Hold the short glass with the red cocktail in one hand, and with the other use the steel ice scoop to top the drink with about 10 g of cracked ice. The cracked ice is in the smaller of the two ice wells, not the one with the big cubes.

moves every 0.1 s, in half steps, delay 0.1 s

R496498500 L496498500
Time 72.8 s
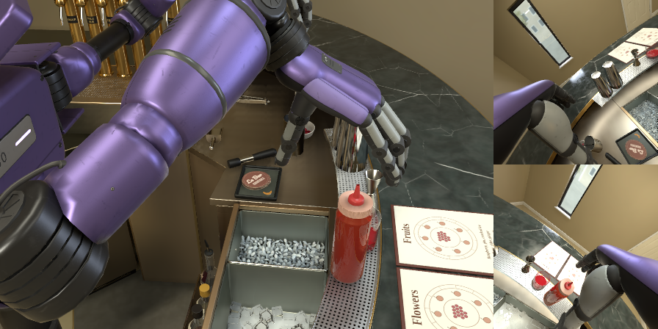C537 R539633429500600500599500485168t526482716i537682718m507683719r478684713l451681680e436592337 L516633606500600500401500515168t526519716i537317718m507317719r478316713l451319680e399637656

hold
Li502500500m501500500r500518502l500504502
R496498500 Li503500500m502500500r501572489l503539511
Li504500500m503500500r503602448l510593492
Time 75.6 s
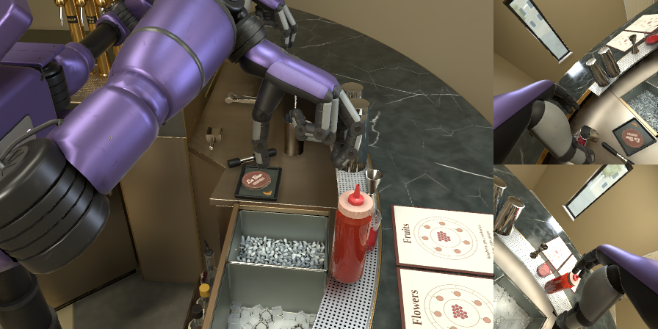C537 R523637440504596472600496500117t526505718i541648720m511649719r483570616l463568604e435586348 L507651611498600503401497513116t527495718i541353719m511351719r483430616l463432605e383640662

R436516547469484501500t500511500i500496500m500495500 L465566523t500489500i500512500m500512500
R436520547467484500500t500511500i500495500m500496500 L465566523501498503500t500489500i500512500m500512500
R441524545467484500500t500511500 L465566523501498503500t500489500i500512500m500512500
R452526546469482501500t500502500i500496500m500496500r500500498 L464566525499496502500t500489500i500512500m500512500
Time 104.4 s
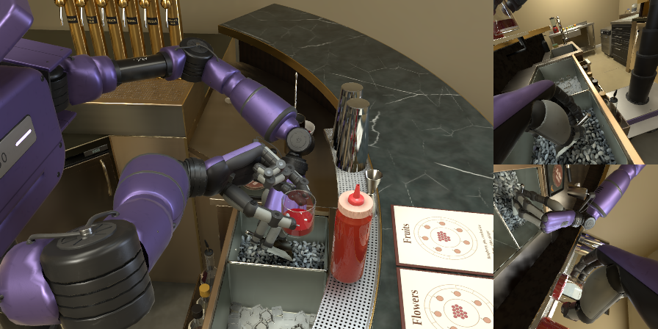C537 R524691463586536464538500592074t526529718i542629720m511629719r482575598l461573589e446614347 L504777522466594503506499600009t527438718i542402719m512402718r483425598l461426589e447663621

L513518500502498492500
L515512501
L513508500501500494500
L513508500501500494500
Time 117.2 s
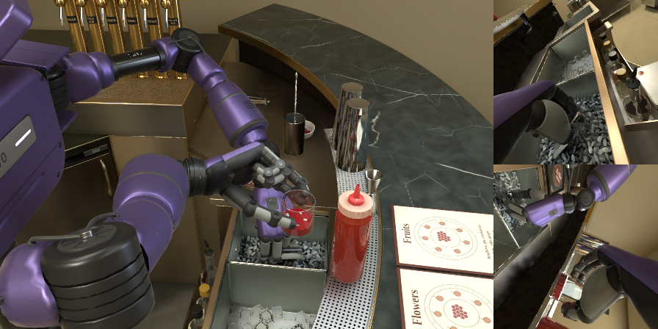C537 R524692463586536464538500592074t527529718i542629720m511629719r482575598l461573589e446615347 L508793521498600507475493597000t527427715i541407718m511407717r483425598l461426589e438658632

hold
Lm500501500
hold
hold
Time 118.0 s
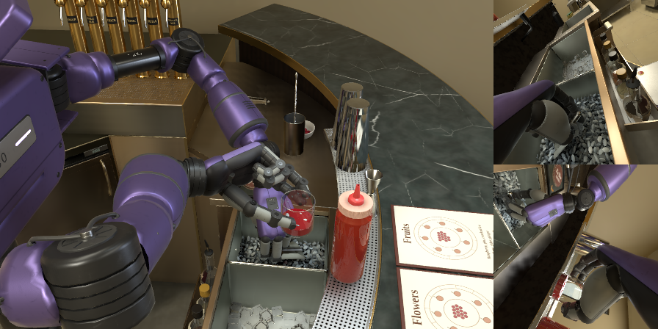C537 R524691463586536464538500592074t527529718i542629720m511629719r482575598l461573589e446615347 L508793521498600507475493597000t527427715i541407718m511407717r483425598l461426589e438658632

hold
hold
hold
hold
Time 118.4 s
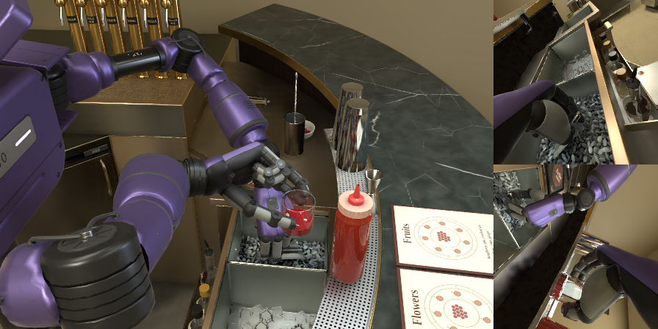C537 R524691463586536464538500592074t527529718i542629720m511629719r482575598l461573589e446615347 L508793521498600507475493597000t527427715i541407718m511407717r483425598l461426589e438658632

hold
hold
hold
hold
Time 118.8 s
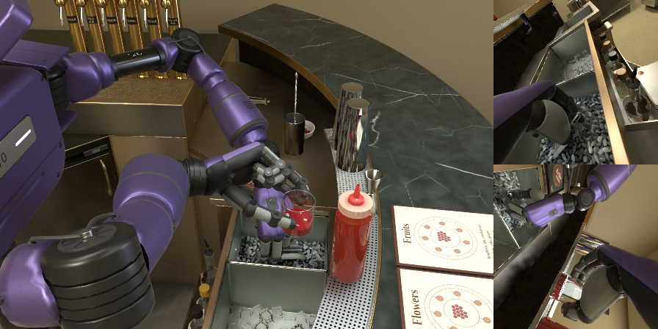C537 R524692463586536464538500592074t527529718i542629720m511629719r482575598l461573589e446615347 L508793521498600507475493597000t527427715i541407718m511407717r483425598l461426589e438658632

hold
hold
hold
hold
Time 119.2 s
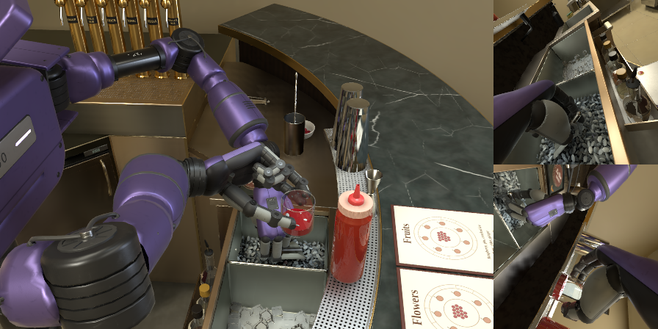C537 R524692463586536464538500592074t527529718i542629720m511629719r482575598l461573589e446615347 L508793521498600507475493597000t527427715i541407718m511407717r483425598l461426589e438658632

hold
hold
hold
hold
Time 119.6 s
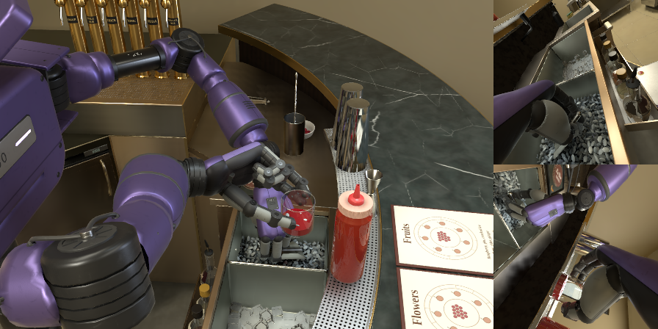C537 R524691463586536464538500592074t527529718i542629720m511629719r482575598l461573589e446615347 L508793521498600507475493597000t527427715i541407718m511407717r483425598l461426589e438658632

hold
hold
hold
hold
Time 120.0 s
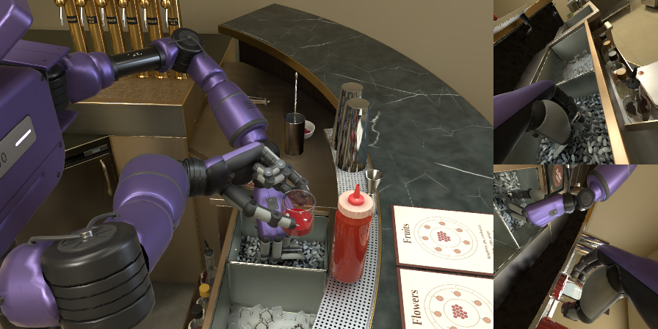C537 R524692463586536464538500592074t527529718i542629720m511629719r482575598l461573589e446615347 L508793521498600507475493597000t527427715i541407718m511407717r483425598l461426589e438658632

hold
hold
hold
hold
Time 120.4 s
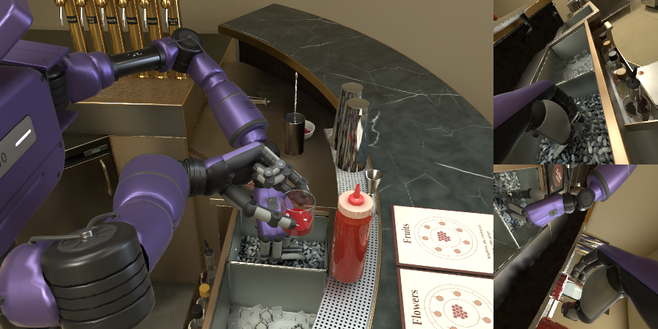C537 R524692463586536464538500592074t527529718i542629720m511629719r482575598l461573589e446615347 L508793521498600507475493597000t527427715i541407718m511407717r483425598l461426589e438658632

hold
hold
hold
hold
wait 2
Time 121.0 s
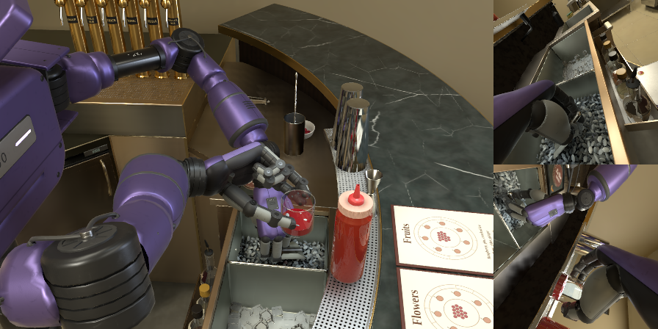C537 R524692463586536464538500592074t527529718i542629720m511629719r482575598l461573589e446615347 L508793521498600507475493597000t527427715i541407718m511407717r483425598l461426589e438658632

hold
hold
hold
hold
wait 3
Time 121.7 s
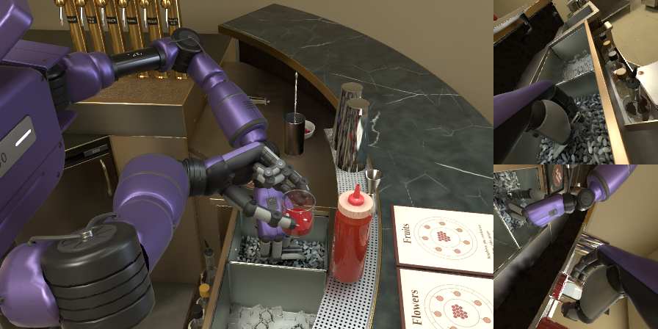C537 R524692463586536464538500592074t527529718i542629720m511629719r482575598l461573589e446615347 L508793521498600507475493597000t527427715i541407718m511407717r483425598l461426589e438658632

hold
hold
hold
hold
hold
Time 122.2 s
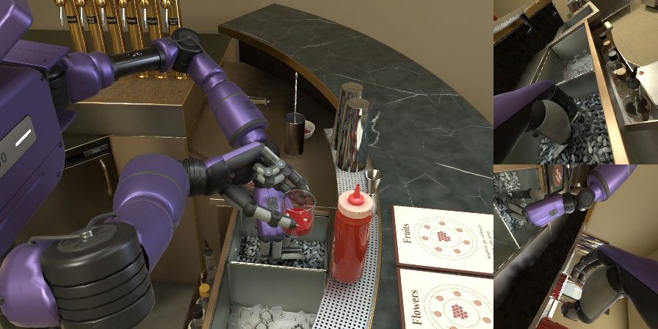C537 R524692463586536464538500592074t527529718i542629720m511629719r482575598l461573589e446615347 L508793521498600507475493597000t527427715i541407718m511407717r483425598l461426589e438658632

hold
Rt503531494m499485496
hold
hold
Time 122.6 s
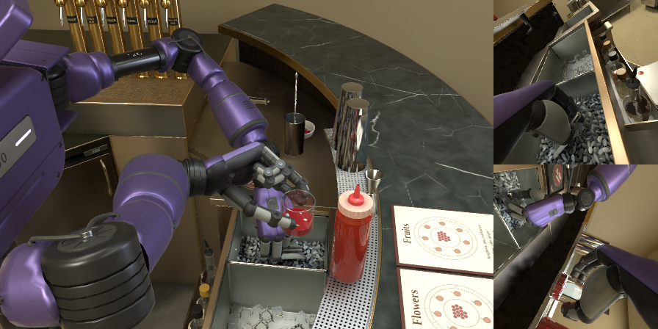C537 R524692463586536464538500592074t528529718i542629720m511629719r482575598l461573589e446615347 L508793521498600507475493597000t527427715i541407718m511407717r483425598l461426589e438658632

hold
hold
L497498501t501498500
Lt500504501i500495501m500495501r500501503l501501503
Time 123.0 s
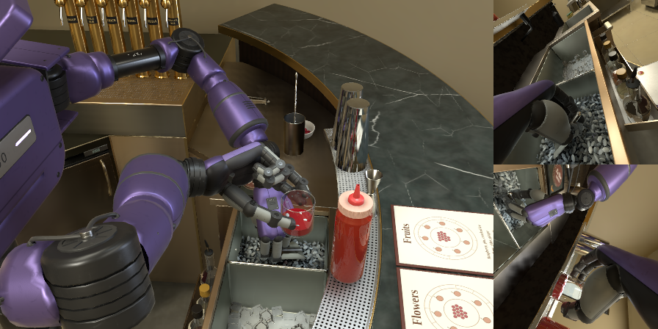C537 R524692463586536464538500592074t528529718i542629720m511629719r482575598l461573589e446615347 L508793521498600507475493597000t527427715i541407718m511407717r483425598l461426589e438658632

L497500501t500514502i501489501m500487501r500502507l502503509
Lt499518503i501484502m500488501r500504515l501503508
Lt500514502m500488501l501503510
Lm500494501r500501508
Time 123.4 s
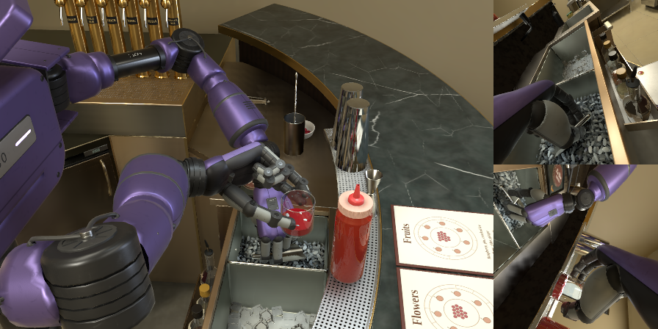C537 R524692463586536464538500592074t528529718i542629720m511629719r482575598l461573589e446615347 L508793521497600507475493597025t526444718i542392720m511393719r483429612l462430600e438658632

Lt500502500r500500503l501502505
hold
Ll500500501
Rt501531494
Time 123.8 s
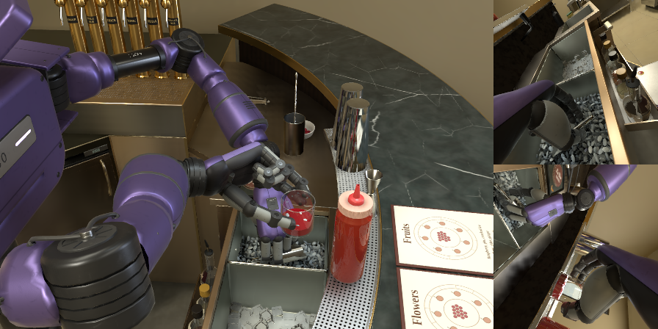C537 R524691463586536464538500592074t528529718i542629720m511629719r482575598l461573589e446615347 L508793521498600507475493597029t526446718i542390720m511390719r483430615l463432604e438658632

hold
hold
L497500501
L497502501498500499500
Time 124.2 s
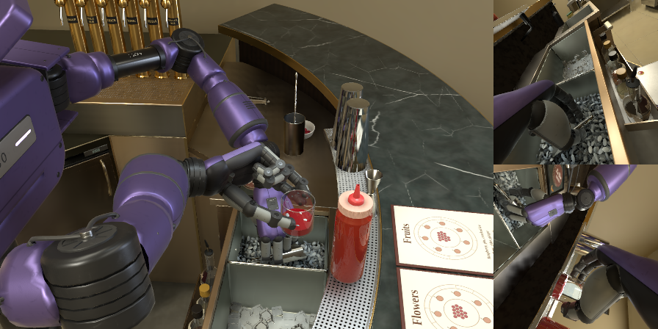C537 R524691463586536464538500592074t528529718i542629720m511629719r482575598l461573589e446615347 L508793521498600507475493597029t526446718i542390720m511390719r483429615l463432604e438658632

L497502501496498500500
L497500501489496499500
L498498504483494499500
L498498504479492497500
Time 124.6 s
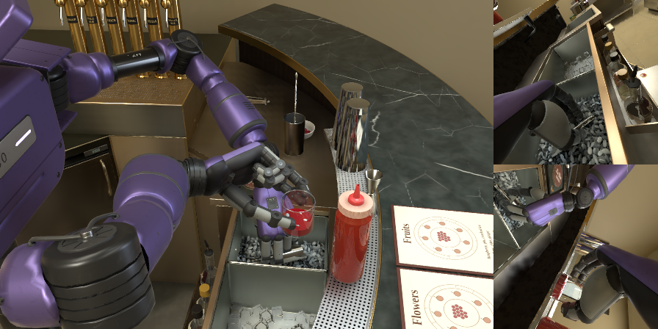C537 R524692463586536464538500592074t528529718i542629720m511629719r482575598l461573589e446615347 L508793521498600500473500596030t526446718i542390720m511390719r483429615l463432604e434661634

L500500504477492498500
L500502504477492498500
Rt500531494 L501502507479492499500
L500500504481492498500
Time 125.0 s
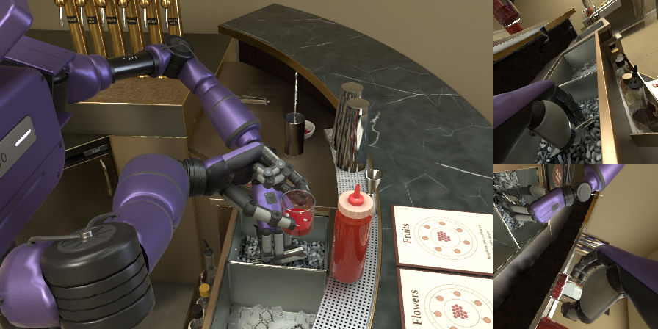C537 R524692463586536464538500592074t527529718i542629720m511629719r482575598l461573589e446615347 L509793520500599484468515594030t526446718i542390720m511390719r483429615l463432604e426668640

L498500504487494498500e499530493
L497500501494496499500
L500500500
hold
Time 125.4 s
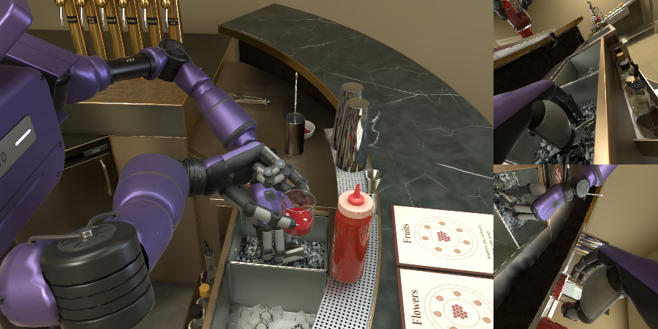C537 R524691463586536464538500592074t527529718i542629720m511629719r482575598l461573589e446615347 L509794520501598478466521592030t526446718i542390720m511390719r483429615l463432604e423671641

hold
hold
hold
hold
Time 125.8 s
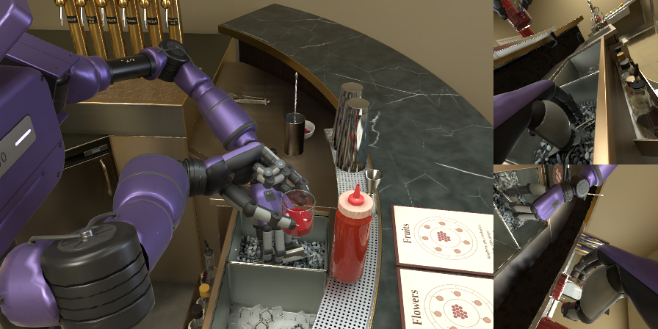C537 R524691463586536464538500592074t527529718i542629720m511629719r482575598l461573589e446615347 L509794520501598478466521592030t526446718i542390720m511390719r483429615l463432604e423671641

hold
hold
hold
hold
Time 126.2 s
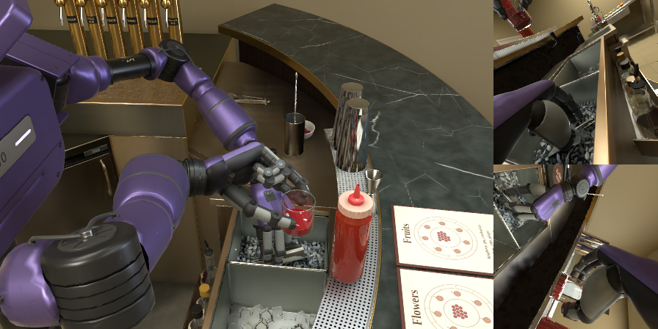C537 R524691463586536464538500592074t527529718i542629720m511629719r482575598l461573589e446615347 L509794520501598478466521592030t526446718i542390720m511390719r483429615l463432604e423671641

hold
hold
hold
hold
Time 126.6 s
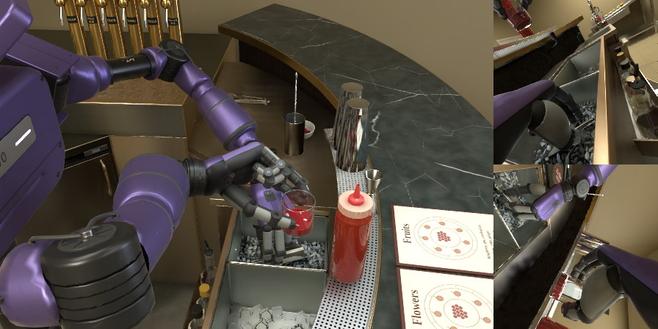C537 R524691463586536464538500592074t527529718i542629720m511629719r482575598l461573589e446615347 L509794520501598478466521592030t526446718i542390720m511390719r483429615l463432604e423671641

hold
hold
hold
hold
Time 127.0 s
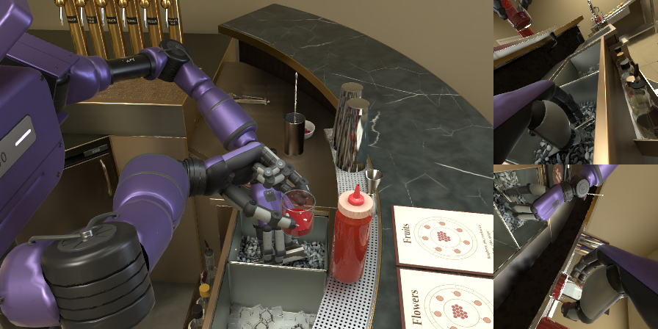C537 R524691463586536464538500592074t527529718i542629720m511629719r482575598l461573589e446615347 L509794520501598478466521592030t526446718i542390720m511390719r483429615l463432604e423671641

hold
hold
hold
hold
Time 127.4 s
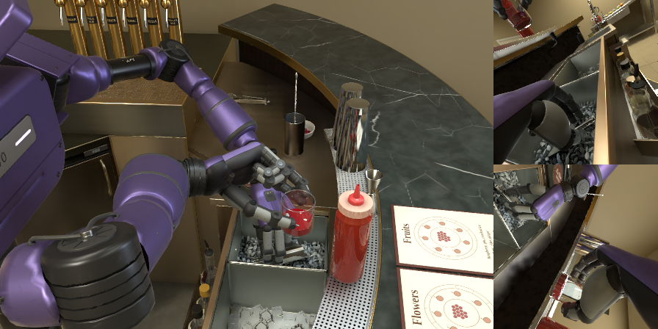C537 R524691463586536464538500592074t527529718i542629720m511629719r482575598l461573589e446615347 L509794520501598478466521592030t526446718i542390720m511390719r483429615l463432604e423671641

hold
hold
hold
hold
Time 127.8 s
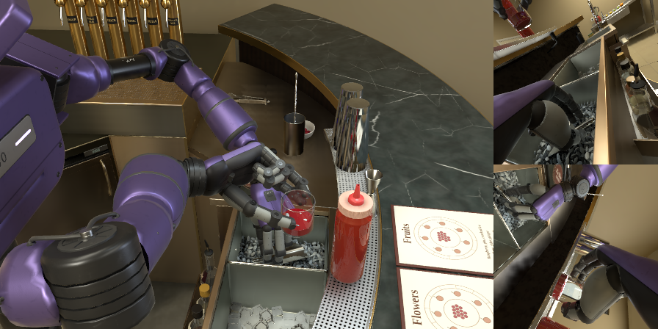C537 R524691463586536464538500592074t527529718i542629720m511629719r482575598l461573589e446615347 L509794520501598478466521592030t526446718i542390720m511390719r483429615l463432604e423671641

hold
hold
hold
hold
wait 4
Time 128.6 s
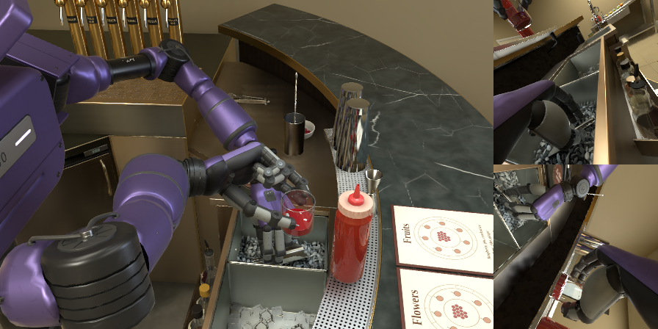C537 R524691463586536464538500592074t527529718i542629720m511629719r482575598l461573589e446615347 L509794520501598478466521592030t526446718i542390720m511390719r483429615l463432604e423671641

hold
hold
hold
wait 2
L496500498503502499500
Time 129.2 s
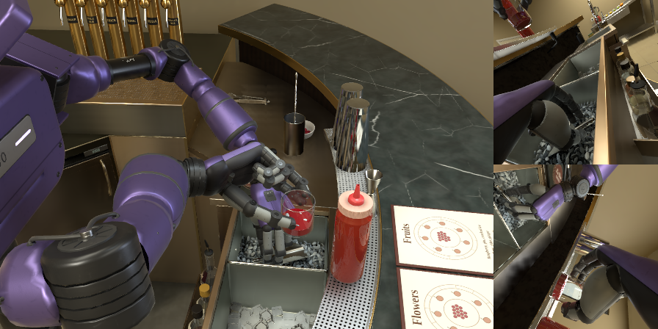C537 R524691463586536464538500592074t527529718i542629720m511629719r482575598l461573589e446615347 L509794520501598478466521592030t526446718i542390720m511390719r483429615l463432604e423671641

L496502498505502498500
L495504497511504496500
L493506497513506495500
L493504497512506497500
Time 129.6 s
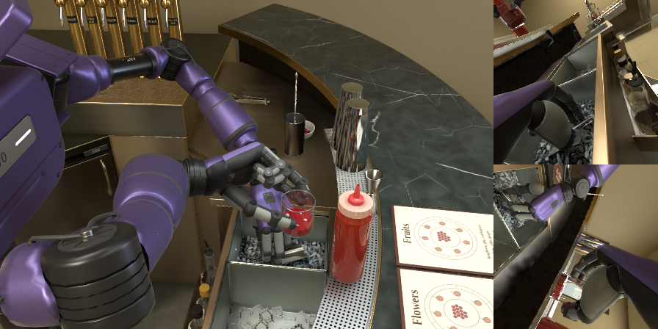C537 R524691463586536464538500592074t527529718i542629720m511629719r482575598l461573589e446615347 L509795520503599484469516594030t526446718i542390720m511390719r483429615l463432604e426668640

L496502498508504497500
hold
hold
hold
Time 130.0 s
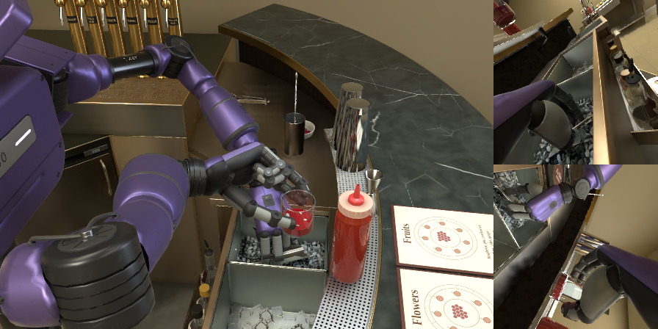C537 R524692463586536464538500592074t527529718i542629720m511629719r482575598l461573589e446615347 L509796520503599488471513595030t526446718i542390720m511390719r483429615l463432604e428666639

hold
hold
hold
Lt500495500i500507500m500505500
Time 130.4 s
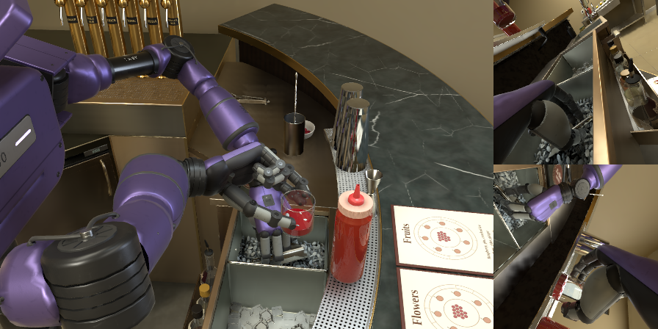C537 R524692463586536464538500592074t527529718i542629720m511629719r482575598l461573589e446615347 L509796520503599487471513595030t526446718i542390720m511390719r483429615l463432604e427666639

hold
Lt500495500i500507500m500506500
Lt500496500i500507499m500505500
Lt500496500i500507500m500505500
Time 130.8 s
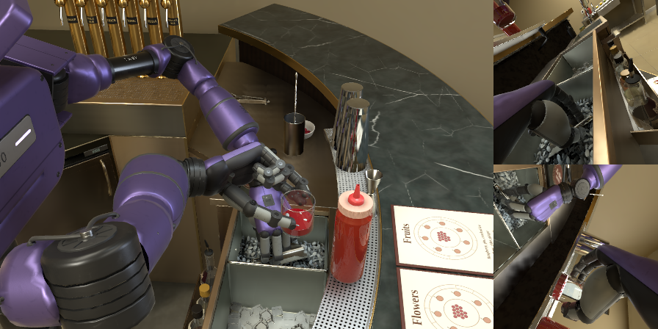C537 R524691463586536464538500592074t527529718i542629720m511629719r482575598l461573589e446615347 L509796520503599487471513595016t526440718i542399720m511397720r483429615l463432604e427666639

L497498501t500501500i500503500m500506500
Li499500500m500506500
Lt500497499i499504499m500501499
Lt501485496i498509497m500504497r500500497l501500498
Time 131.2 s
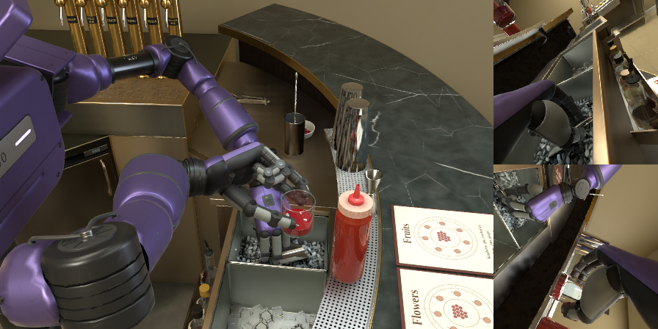C537 R524691463586536464538500592074t527529718i542629720m511629719r482575598l461573589e446615347 L509796520503599487471513595014t526442718i542402720m511402720r483429615l463432604e427666639

Lt502475493i498513496m499509495r500500495l501499495
Lt503469490i497515494m499512494r500500495
Lr500500495l501499496
Lm499512494r500499495l501499496
